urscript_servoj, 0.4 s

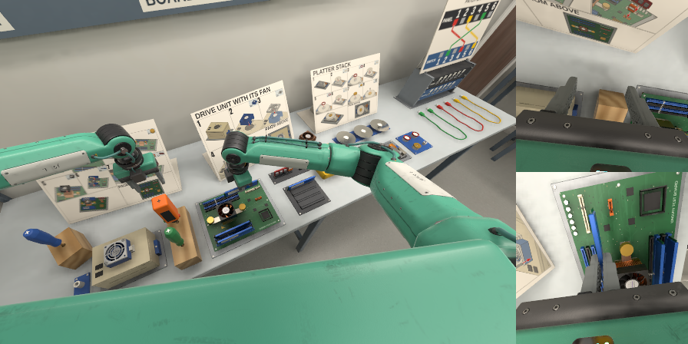R joints 60 18 -81 97 61 -92 -31, 513 5 961, 0 0 -100, -95 -31 0, 5. L joints 82 57 -103 106 -101 73 -110, 541 313 998, 0 1 -100, 31 -95 -1, 70. Torso joints 799. Base. Camera 129 -8 1580, 58 -8 -81, -13 -99 0
servoj([1.0388, 0.3083, -1.4145, 1.6971, 1.0633, -1.6123, -0.5479]) # right
rq_move(244) # right
servoj([1.4302, 0.9908, -1.7918, 1.8578, -1.7564, 1.2782, -1.9240]) # left
rq_move(93) # left
set_torso([0.799])
set_base([0.000, 0.000, 0.0000])

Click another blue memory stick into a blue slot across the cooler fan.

servoj([1.0061, 0.1183, -1.4533, 1.5109, 1.0032, -1.5686, -0.5277]) # right
rq_move(255) # right
servoj([1.4306, 0.9890, -1.7917, 1.8589, -1.7569, 1.2794, -1.9211]) # left
set_base([0.000, 0.000, -0.0003])
